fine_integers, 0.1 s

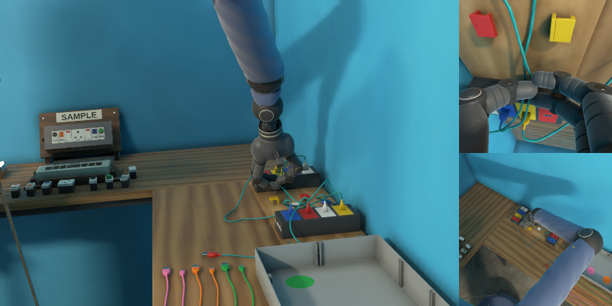R 847 51 42, 20 42 -89, -97 20 -12, 0, tips 0 -9 160, 15 4 161, -15 4 161. Base. Camera 339 -1481 537, 23 94 -24, 96 -26 -6
84692,5144,4194,-17264,20606,2744,0,0,-918,15962,1517,433,16108,-1517,416,16107,0,0,0

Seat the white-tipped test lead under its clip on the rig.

84847,5130,5068,-17262,20612,2741,0,0,-491,15664,1517,35,15870,-1517,31,15927,9,-2,1
